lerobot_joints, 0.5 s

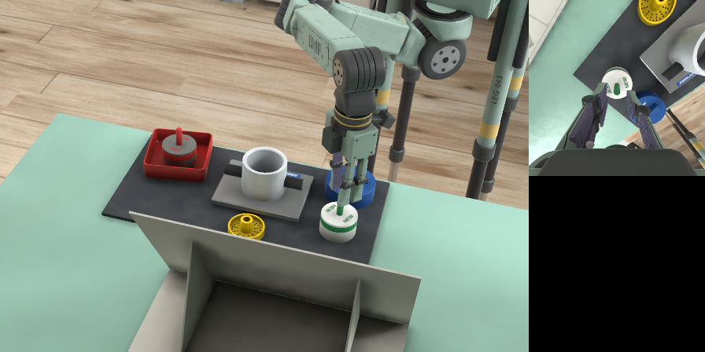R joints 45 113 -79 84 -67 102 -102, 756 14 114, 0 0 -100, -56 -83 0, 32. Torso joints 554. Camera 1892 395 1114, -70 -33 -64, -46 89 4
{"j1.pos": 44.8, "j2.pos": 113.4, "j3.pos": -79.2, "j4.pos": 84.4, "j5.pos": -67.2, "j6.pos": 102.1, "j7.pos": -101.9, "grip.pos": 27, "t1.pos": 553.5}

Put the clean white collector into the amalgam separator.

{"j1.pos": 45.7, "j2.pos": 111.2, "j3.pos": -80.6, "j4.pos": 87.4, "j5.pos": -68.9, "j6.pos": 99.7, "j7.pos": -100.8, "grip.pos": 27, "t1.pos": 553.6}
